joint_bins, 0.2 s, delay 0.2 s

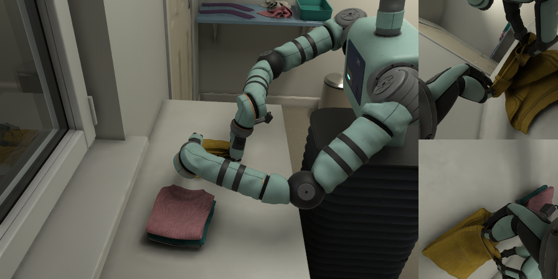R joints 82 -2 -67 68 84 -110 17, 457 128 868, 35 -59 -73, 4 79 -61, 1, tips 13 34 104, 17 47 105, 4 46 105. L joints 44 30 -15 70 125 -87 -59, 566 122 868, 18 -50 -85, 4 86 -50, 0, tips 13 -36 102, 18 -50 105, 3 -48 104. Torso joints 231. Base. Camera 450 1002 1542, 6 -81 -58, -100 -8 1

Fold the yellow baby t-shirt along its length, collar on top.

128 128 128 129 128 128 128 0 128 128 128 128 128 128 128 128 128 128 128 128 128 128 128 128 0 128 128 128 128 128 128 128 128 128 128 128 128 128
